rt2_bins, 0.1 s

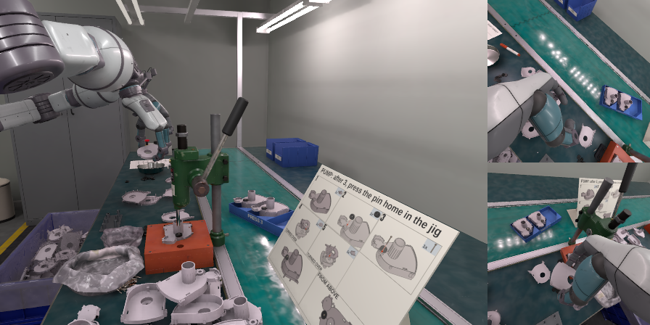R 707 113 1040, -10 35 -93, 65 -68 -33, 59, tips 22 16 153, 30 95 155, 6 95 154. L 758 386 1061, 19 -72 -67, -51 -66 56, 24, tips 24 -28 134, 25 -89 135, 9 -55 93. Base. Camera 724 -904 1231, 26 94 -23, 96 -27 1

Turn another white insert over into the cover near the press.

0 132 133 118 118 128 118 160 128 128 128 128 128 128 128 128 128 130 135 125 139 119 127 205 128 128 128 128 128 128 128 128 128 128 128 128
